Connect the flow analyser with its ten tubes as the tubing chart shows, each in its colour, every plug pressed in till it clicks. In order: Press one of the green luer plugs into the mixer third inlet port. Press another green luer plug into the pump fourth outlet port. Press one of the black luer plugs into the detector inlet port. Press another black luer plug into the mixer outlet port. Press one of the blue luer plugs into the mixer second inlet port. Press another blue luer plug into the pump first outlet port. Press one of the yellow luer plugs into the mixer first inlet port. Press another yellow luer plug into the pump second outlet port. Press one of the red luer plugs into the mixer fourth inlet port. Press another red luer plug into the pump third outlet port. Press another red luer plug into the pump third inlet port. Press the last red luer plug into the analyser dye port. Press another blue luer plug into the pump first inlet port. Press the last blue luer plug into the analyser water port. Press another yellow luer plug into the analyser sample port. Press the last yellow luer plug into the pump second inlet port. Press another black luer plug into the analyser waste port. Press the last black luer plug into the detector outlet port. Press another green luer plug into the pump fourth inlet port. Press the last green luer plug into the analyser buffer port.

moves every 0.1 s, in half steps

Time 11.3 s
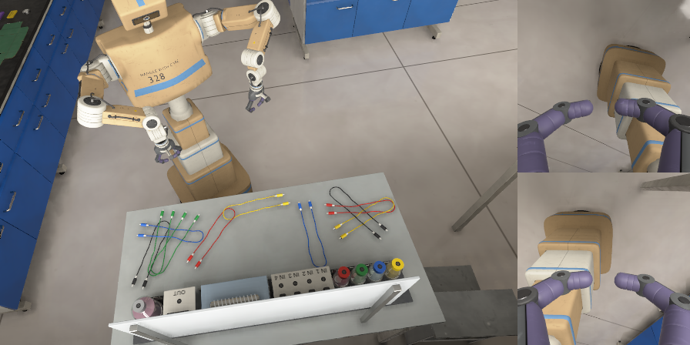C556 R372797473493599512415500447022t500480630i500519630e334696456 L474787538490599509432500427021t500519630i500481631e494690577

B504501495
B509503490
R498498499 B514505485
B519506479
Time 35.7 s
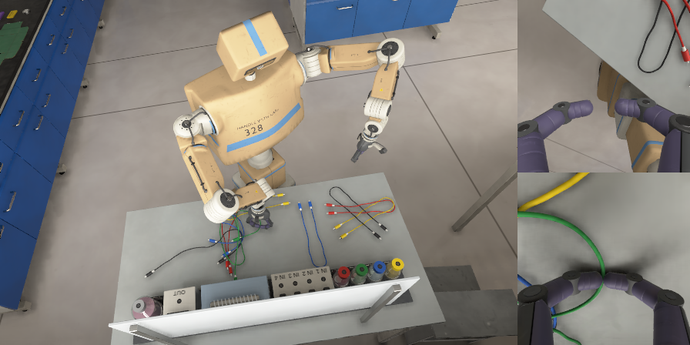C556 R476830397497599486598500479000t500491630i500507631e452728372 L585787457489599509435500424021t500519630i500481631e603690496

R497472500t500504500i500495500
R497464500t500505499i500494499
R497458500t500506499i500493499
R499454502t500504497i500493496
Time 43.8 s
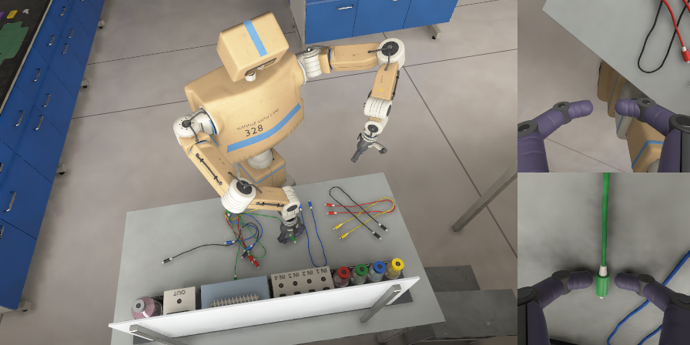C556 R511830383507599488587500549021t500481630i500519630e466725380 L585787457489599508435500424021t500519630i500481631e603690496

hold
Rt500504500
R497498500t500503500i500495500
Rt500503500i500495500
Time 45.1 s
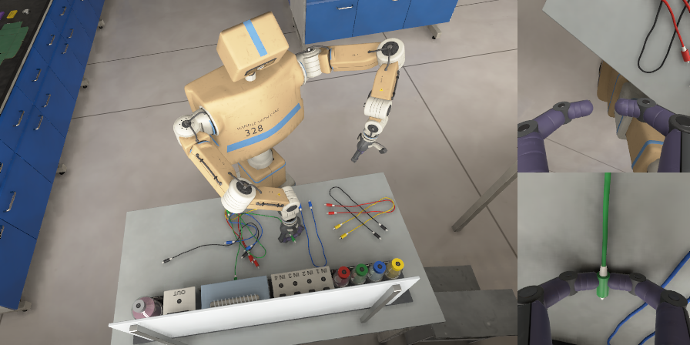C556 R511830383507599488587500549006t500488628i500510629e466725380 L585787457489599508435500424021t500519630i500481631e603690496

R496440499501502498500
R487412494502512491500
R476400486503520487500
R461416472504524483500
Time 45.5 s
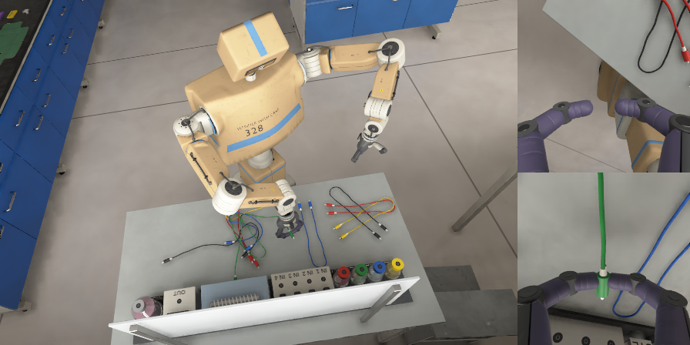C556 R509813381512599488590494542006t500488628i500510629e459715373 L585787457489599509435500424021t500519630i500481631e603690496

R448446459506526479500e401470454
R445478454508526481500e399490463
R451502453508522483500e413506477
R457518442508522483500
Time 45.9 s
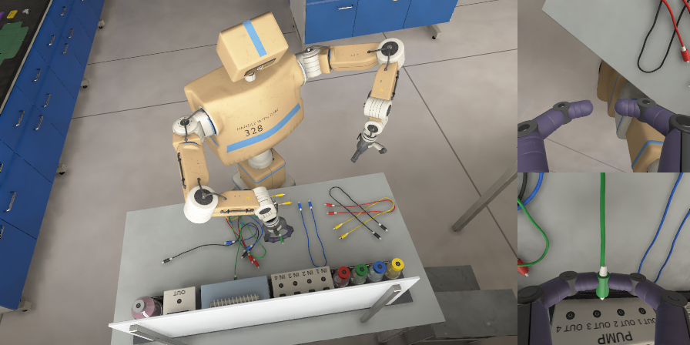C556 R499807372523597489595480525006t500488628i500510629e438711365 L585787457489599509435500424021t500519630i500481631e603690497

R464530430507520485500
R479538427504514488500
R492542427502508491500
R501536437
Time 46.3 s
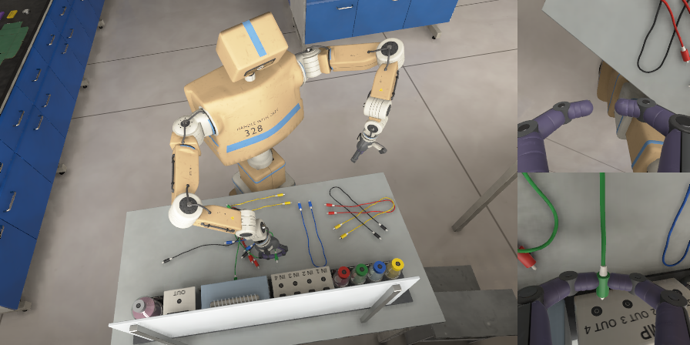C556 R494816356531595490595471513006t500488628i500510629e427718364 L585787456489599509435500424021t500519630i500481631e603690497

R504530450
R503516474
R501504493
hold
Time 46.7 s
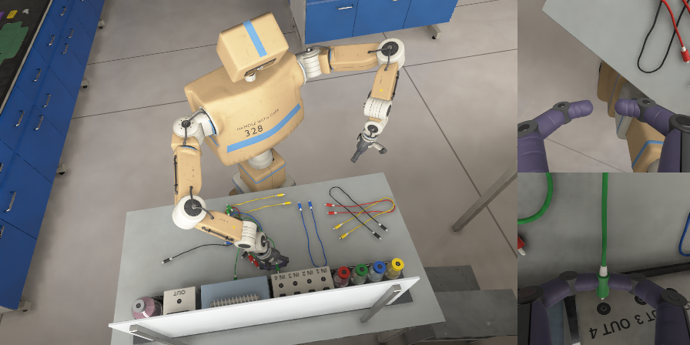C556 R495820349531595490595470513006t500488628i500510629e429721364 L585787456489599509435500424021t500519630i500481631e603690497

hold
hold
hold
R502496491502502501500
R505494481504502501500
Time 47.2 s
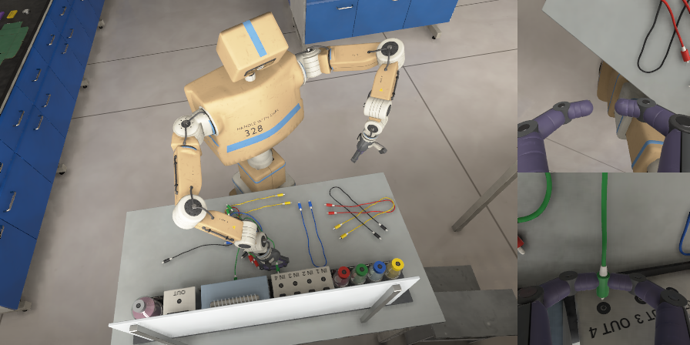C556 R495820348531595490595471512006t500488628i500510629e430721364 L585787456489599509435500424021t500519630i500481631e603690497

R505494484
R503494490
R499496492500500500500
R499496492
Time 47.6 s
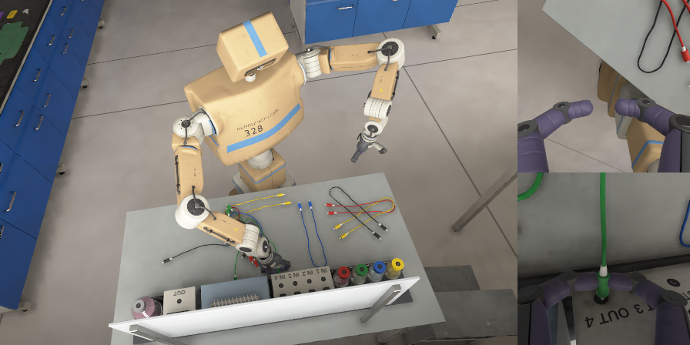C556 R496820345530595492595470511006t500488628i500510629e431721364 L585787456489599509435500424021t500519630i500481631e603690497

R500496490
R500496484
R501496480
R502496478
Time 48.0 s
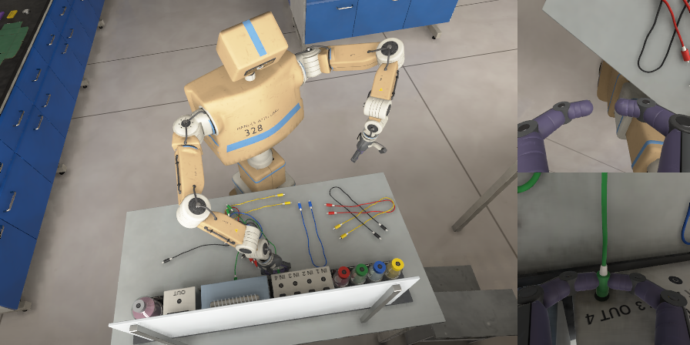C556 R496820343530595493595471512006t500488628i500510629e432721365 L585787457489599508435500424021t500519630i500481631e603690496

R501496480
hold
R501496493
R498496496
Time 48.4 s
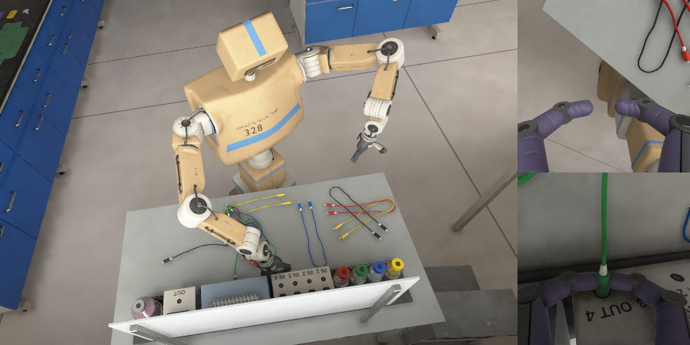C556 R497820342530595492595471512006t500488628i500510629e433721365 L585787457489599508435500424021t500519630i500481631e603690496

hold
hold
hold
R499496502
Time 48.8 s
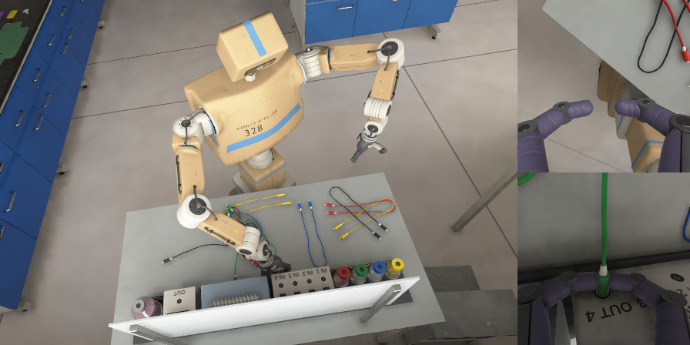C556 R497820342530595492595471512006t500488628i500510629e432721365 L585787457489599509435500424021t500519630i500481631e603690496

R498496506
R498496509
hold
hold
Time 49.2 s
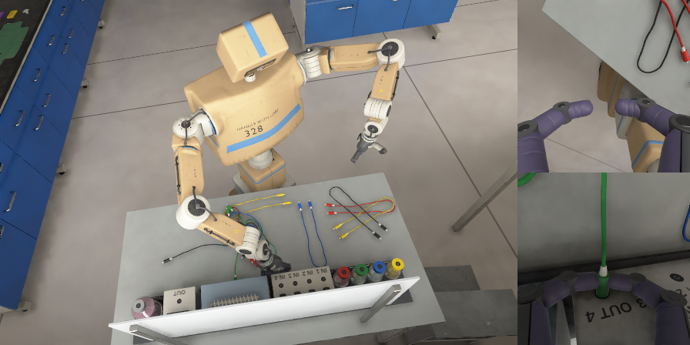C556 R497820343531595492595470511006t500488628i500510629e432721365 L585787456489599509435500424021t500519630i500481631e603690496

R498496503t500514491i500478484
R499496502t500505498i500491496
Rt500499500i500501500
Rt500497500i500502500
